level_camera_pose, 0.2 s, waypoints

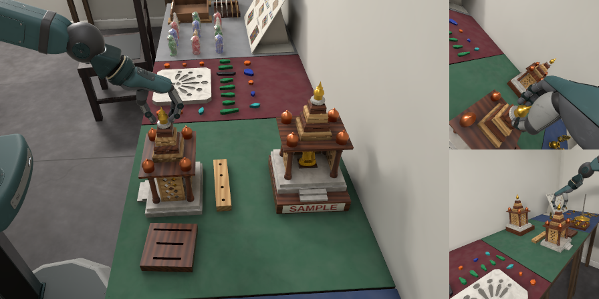R -166 505 697, 4 100 -2, 98 -4 18, 28, tips 15 25 124, 24 69 126, 6 68 126. Base. Camera 766, -2 66 75, 100 4 0
R459626424504600498598496518028t500500500i500500500m500500500 B500500500

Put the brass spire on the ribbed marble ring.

R459622424504600498598496518054t500483500i500517500m501517499
